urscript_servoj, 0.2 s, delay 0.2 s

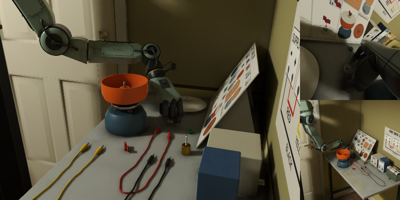R joints -30 19 66 -39 -75 80, 628 173 9, 3 -3 -100, 73 -68 5, 26, tips 22 25 129, 22 88 131, 8 53 89, -13 48 80. Torso joints 758. Base. Camera 900 -730 485, -34 86 -38, 93 36 -1
servoj([-0.5200, 0.3314, 1.1500, -0.6833, -1.3124, 1.3910])
rq_move(198)
set_thumb([0.022, 0.025, 0.129])
set_index([0.022, 0.088, 0.131])
set_middle([0.008, 0.053, 0.089])
set_ring([-0.013, 0.048, 0.080])
set_torso([0.758])
set_base([0.000, 0.000, 0.0000])

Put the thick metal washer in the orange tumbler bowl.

servoj([-0.5199, 0.3432, 1.0905, -0.6920, -1.2740, 1.4226])
rq_move(196)
set_middle([0.008, 0.052, 0.090])
set_base([0.000, 0.000, 0.0002])
